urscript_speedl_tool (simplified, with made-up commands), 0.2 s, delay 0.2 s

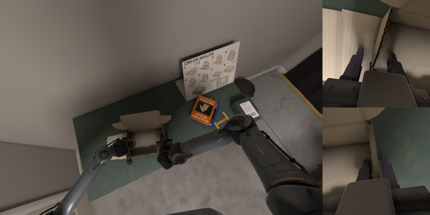R 20 846 141, -1 75 66, 98 -12 16, 23. L -203 866 101, -3 98 22, 99 -1 17, 50. Base. Head -8 68. Camera 885, 0 93 37, 100 0 0

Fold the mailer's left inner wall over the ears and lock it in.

right: speedl(in_tool([0.002, 0.010, 0.005, -0.19, 0.00, -0.17]), a=5)
right: rq_move(202)
left: speedl(in_tool([0.000, 0.000, 0.000, 0.00, 0.00, 0.00]), a=5)
left: rq_move(118)
set_base([0.000, 0.000, 0.00])
set_head([0.00, 0.00])
